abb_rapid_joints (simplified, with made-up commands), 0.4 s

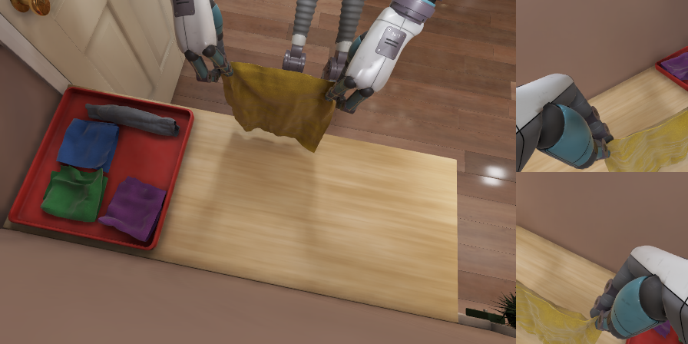R joints 138 78 -97 126 82 -60 53, 633 -282 286, -3 27 -96, 100 8 0, 0, tips 17 53 153, 30 61 154, 4 61 155. L joints 150 33 -112 123 71 -58 93, 645 -52 275, -4 -20 -98, -99 14 1, 0, tips 20 -51 153, 30 -63 155, 6 -62 154. Torso joints 401. Base. Camera 980 -177 765, -29 -1 -96, -14 99 3
T_ROB_R: MoveAbsJ [138.0,78.4,-97.0,126.1,82.3,-60.5,52.6], v10, fine, tool0;
T_ROB_R: g_MoveTo 0.0;
T_ROB_R: Set_thumb [17.3,52.8,153.0];
T_ROB_R: Set_index [30.4,60.6,154.3];
T_ROB_R: Set_middle [3.9,61.3,154.8];
T_ROB_L: MoveAbsJ [150.1,33.4,-111.6,122.6,71.4,-58.0,93.4], v10, fine, tool0;
T_ROB_L: g_MoveTo 0.0;
T_ROB_L: Set_thumb [19.5,-51.4,153.1];
T_ROB_L: Set_index [30.3,-63.2,155.1];
T_ROB_L: Set_middle [5.8,-61.9,154.1];
Set_torso [401.3];
Set_base [0.0,0.0,0.0];

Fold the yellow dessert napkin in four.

T_ROB_R: MoveAbsJ [136.5,78.6,-97.5,126.5,80.5,-59.0,53.0], v50, fine, tool0;
T_ROB_R: Set_thumb [26.3,88.5,135.9];
T_ROB_R: Set_index [28.1,37.0,142.9];
T_ROB_R: Set_middle [6.9,48.8,147.9];
T_ROB_L: MoveAbsJ [148.9,33.2,-112.5,123.1,68.4,-57.5,95.3], v50, fine, tool0;
T_ROB_L: Set_thumb [26.1,-86.9,136.1];
T_ROB_L: Set_index [28.1,-36.7,142.5];
T_ROB_L: Set_middle [6.8,-51.2,148.4];
Set_torso [400.4];
